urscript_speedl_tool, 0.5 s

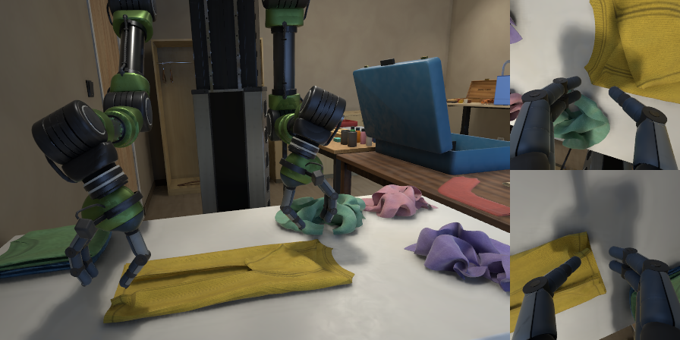R -253 281 472, -23 97 -1, -97 -23 0, 40, tips 0 -29 146, 12 28 146, -12 28 147. L 114 275 661, 22 97 5, -95 22 -19, 40, tips 0 29 145, 12 -28 147, -12 -28 147. Base. Camera 1149, -1 24 97, 100 4 0

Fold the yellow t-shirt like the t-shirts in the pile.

speedl(in_tool([-0.110, 0.027, -0.008, 0.16, -0.01, 0.14]), a=5) # right
rq_move(173) # right
set_thumb([0.000, 0.000, 0.000]) # right
set_index([0.000, 0.000, 0.000]) # right
set_middle([0.000, 0.000, 0.000]) # right
speedl(in_tool([0.071, 0.170, -0.062, -0.14, 0.00, 0.03]), a=5) # left
rq_move(175) # left
set_thumb([0.000, 0.000, 0.000]) # left
set_index([0.000, 0.000, 0.000]) # left
set_middle([0.000, 0.000, 0.000]) # left
set_base([0.000, 0.000, 0.000])
